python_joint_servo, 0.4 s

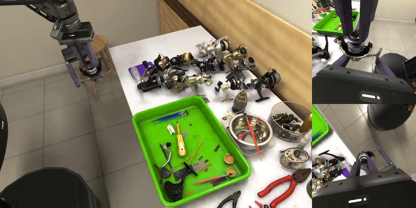R joints -67 62 -45 70 26 67 134, 504 182 196, 7 9 -99, -95 32 -4, 26. L joints 25 32 -2 106 36 59 33, 482 195 106, 9 -77 -63, -99 1 -15, 87. Torso joints 525. Camera 554 -554 660, 17 67 -72, 94 -33 -8
right.servo_j([-1.161, 1.077, -0.779, 1.217, 0.461, 1.170, 2.345])
right.gripper.move(0.026)
left.servo_j([0.437, 0.555, -0.038, 1.843, 0.637, 1.021, 0.582])
left.gripper.move(0.087)
torso.move(0.525)

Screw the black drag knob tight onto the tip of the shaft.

right.servo_j([-1.158, 1.080, -0.776, 1.213, 0.461, 1.172, 2.345])
right.gripper.move(0.040)
left.servo_j([0.437, 0.552, -0.037, 1.846, 0.640, 1.020, 0.583])
left.gripper.move(0.078)
